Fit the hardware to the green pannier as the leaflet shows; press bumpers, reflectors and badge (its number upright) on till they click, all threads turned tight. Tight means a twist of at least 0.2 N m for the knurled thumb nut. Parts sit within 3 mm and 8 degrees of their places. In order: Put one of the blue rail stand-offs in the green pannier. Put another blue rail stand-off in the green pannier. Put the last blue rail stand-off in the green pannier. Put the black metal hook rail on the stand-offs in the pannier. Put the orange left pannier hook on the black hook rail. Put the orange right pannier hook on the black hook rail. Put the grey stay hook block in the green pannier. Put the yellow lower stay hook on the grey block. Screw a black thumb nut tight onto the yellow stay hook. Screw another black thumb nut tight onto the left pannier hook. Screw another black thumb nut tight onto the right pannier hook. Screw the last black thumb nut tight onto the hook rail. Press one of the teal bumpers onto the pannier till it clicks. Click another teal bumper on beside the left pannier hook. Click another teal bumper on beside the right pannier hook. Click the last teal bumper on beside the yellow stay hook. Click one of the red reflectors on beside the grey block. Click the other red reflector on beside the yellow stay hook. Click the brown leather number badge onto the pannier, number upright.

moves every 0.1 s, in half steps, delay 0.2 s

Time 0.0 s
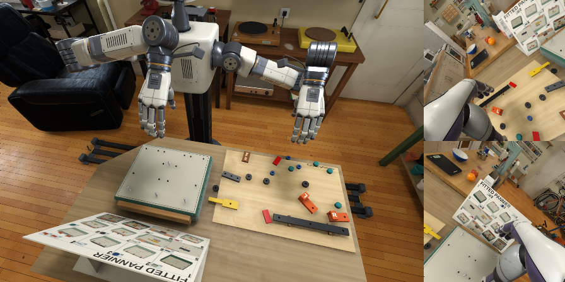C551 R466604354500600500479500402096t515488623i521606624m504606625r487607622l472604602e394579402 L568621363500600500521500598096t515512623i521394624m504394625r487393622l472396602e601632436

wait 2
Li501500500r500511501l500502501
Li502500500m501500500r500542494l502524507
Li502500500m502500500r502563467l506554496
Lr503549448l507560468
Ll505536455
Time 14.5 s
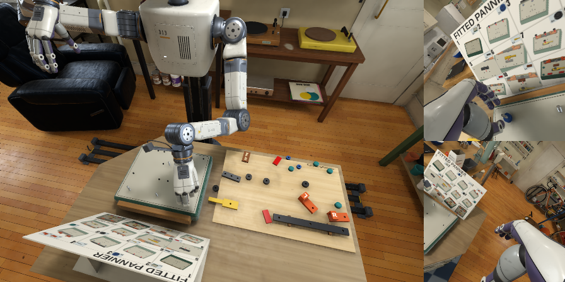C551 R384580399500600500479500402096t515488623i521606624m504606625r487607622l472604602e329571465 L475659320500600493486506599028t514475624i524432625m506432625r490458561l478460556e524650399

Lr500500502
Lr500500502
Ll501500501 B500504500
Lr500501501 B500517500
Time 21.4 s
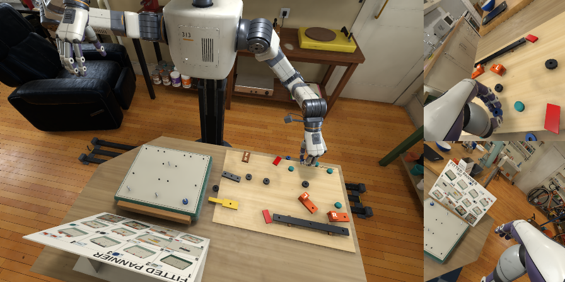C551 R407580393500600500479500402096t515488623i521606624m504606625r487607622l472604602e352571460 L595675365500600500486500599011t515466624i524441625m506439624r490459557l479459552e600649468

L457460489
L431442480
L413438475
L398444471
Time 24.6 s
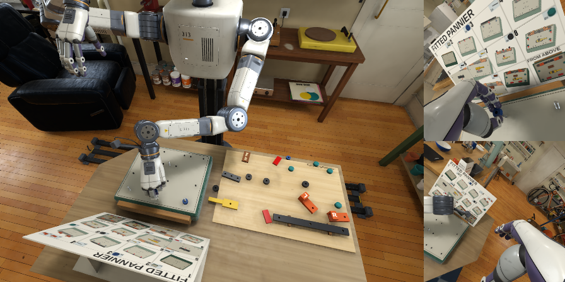C551 R407580394500600500479500402096t515488623i521606624m504606625r487607622l472604602e352571460 L447664326500600497487503599011t515466624i524441625m506439624r490458556l478458551e518636386

L500504500
L500506500498500499500e505498495
L500508500e508494492
L501508498e509492490
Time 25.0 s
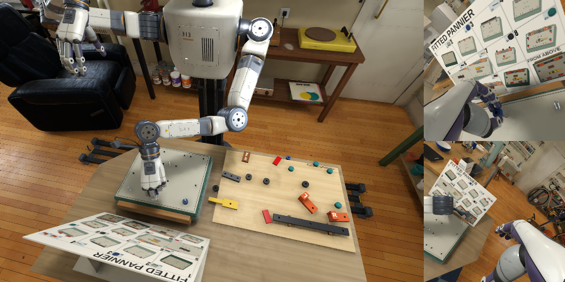C551 R407580393500600500479500402096t515488623i521606624m504606625r487607622l472604602e352571460 L447664326500600496487504599011t515466624i524441625m506439624r490458556l478458551e518636386

L500510500e506494491
L500512500e506494491
L500510500e506492491
L500510500t503487496r500499500e506492493
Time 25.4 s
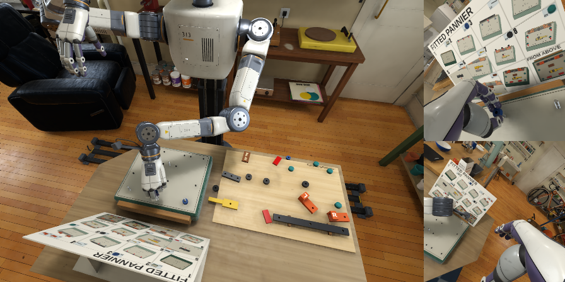C551 R407580393500600500479500402096t515488623i521606624m504606625r487607622l472604602e352571460 L447666326501600496487504599011t515466624i524441625m506439624r490458556l478458551e520635384

L500512500e506494493
L500512500e506494493
L501512498e506492493
L500510500e506492493
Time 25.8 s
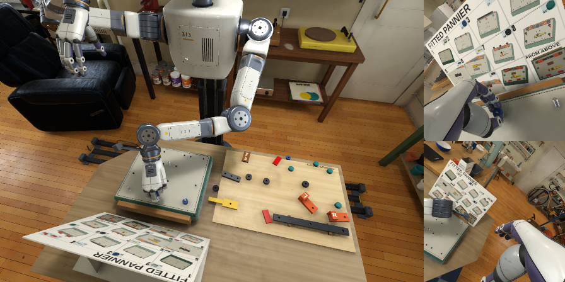C551 R407580394500600500479500402096t515488623i521606624m504606625r487607622l472604602e352571460 L447668326501600496487504599011t516466624i524440625m506439624r490457556l478458551e521633383

L502512501e506494493
L500512500e506494493
L500512500e504492493
L500510500e504492493
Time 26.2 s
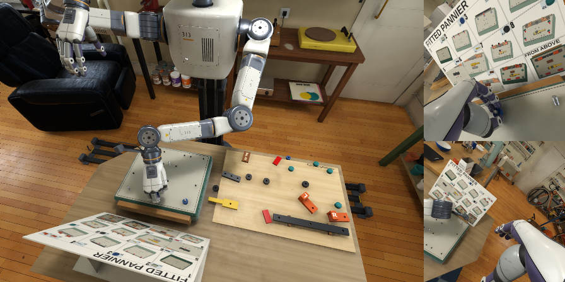C551 R407580394500600500479500402096t515488623i521606624m504606625r487607622l472604602e352571460 L447671326501600496487504599011t516466624i524440625m506440624r490457556l478458551e522632382

L500508500e503492495
hold
hold
hold
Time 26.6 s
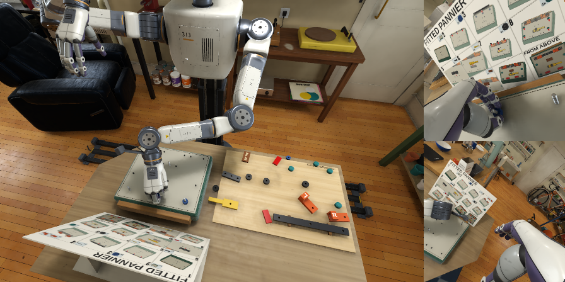C551 R407580394500600500479500402096t515488623i521606624m504606625r487607622l472604602e352571460 L447672326500600496487504599011t516466624i524440625m506440624r490457556l478458551e523630381

Lt501490497i499505498m500505498
L500504500500498500500t500497499i500502499m500502499
Lt500501500i500499500m500499500
L502500501
L506474502t500503500i500497500m500497500
L519444507500504500500t500505500i500495500m500495500
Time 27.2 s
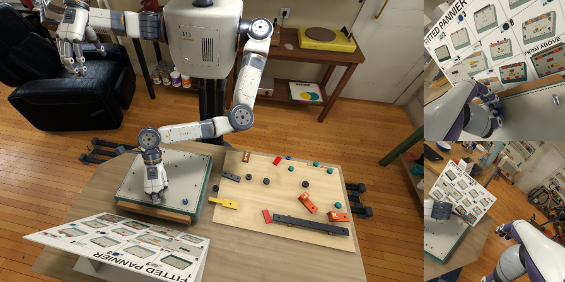C551 R407580394500600500479500402096t515488623i521606624m504606625r487607622l472604602e352571460 L447672326500600496486504599013t516467624i524439625m506438625r490457556l478458551e523630381

L555434519500520500500t500509500i500491500m500492500r500500503l500500503
L595448533502536499500t499507500r500501504l501502505
L621472544503548497500i500496500r500502507l501503506e663510493
L628488548502554499500m500499501l500501503e674504508
